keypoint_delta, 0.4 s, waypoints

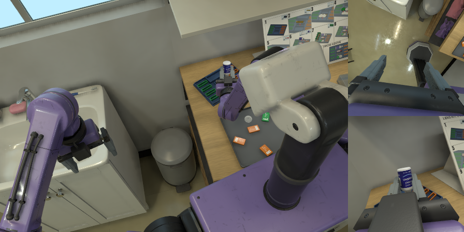R 98 900 834, 6 3 100, 100 0 -6, 31. L -295 623 321, 0 100 0, 92 0 40, 94. Base. Camera 1827, -12 82 56, 99 14 0

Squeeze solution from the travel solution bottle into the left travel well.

R500500500529500498471500502 L500500500 B500500500
